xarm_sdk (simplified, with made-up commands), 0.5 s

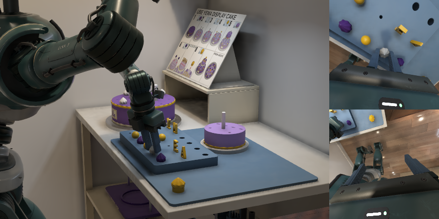R 231 -260 375, 0 0 -100, 0 -100 0, 110. L 398 -4 61, 24 11 -96, 38 -92 -1, 26. Base. Camera -88 -1372 557, 35 90 -26, 93 -36 -1
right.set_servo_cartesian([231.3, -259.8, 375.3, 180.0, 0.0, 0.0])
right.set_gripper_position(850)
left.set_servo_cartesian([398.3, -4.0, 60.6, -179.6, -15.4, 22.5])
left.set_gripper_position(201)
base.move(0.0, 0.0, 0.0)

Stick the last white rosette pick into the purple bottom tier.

right.set_servo_cartesian([231.3, -259.8, 375.1, 180.0, 0.0, 0.0])
left.set_servo_cartesian([417.6, 39.4, 110.5, -179.7, -15.4, 22.5])
left.set_gripper_position(8)
